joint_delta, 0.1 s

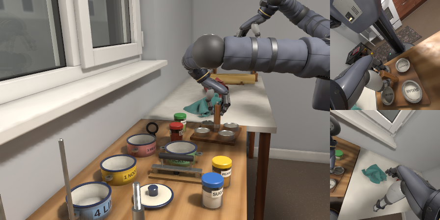R joints 119 37 -80 121 -93 98 -96, 431 -89 332, 0 0 -100, 100 0 0, 96, tips 15 -12 123, 21 106 124, 4 106 125, -13 107 122, -28 104 102. L joints 97 41 -105 94 131 -87 -106, 438 164 99, 1 -1 -100, 89 46 1, 18, tips 15 -30 124, 21 -64 126, 4 -61 126, -13 -56 122, -28 -58 109. Torso joints 603. Camera -39 1083 413, 60 -75 -28, -78 -62 -3

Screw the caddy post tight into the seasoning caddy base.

R500499500499501500500500 L495426503472449376312486t502479494i499513496m500505498r500500500l500500500
